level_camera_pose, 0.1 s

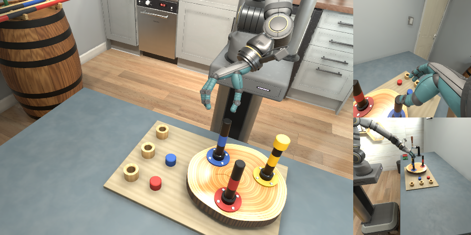R 125 350 463, -8 83 -55, -100 -4 9, 46, tips 12 10 104, 20 69 106, 5 69 105. Base. Camera 577, 4 64 76, 100 -6 0
R531587366492583445400496509046t500500500i500500500m500500500 B500500500

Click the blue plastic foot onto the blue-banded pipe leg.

R520600373489575435401498514046
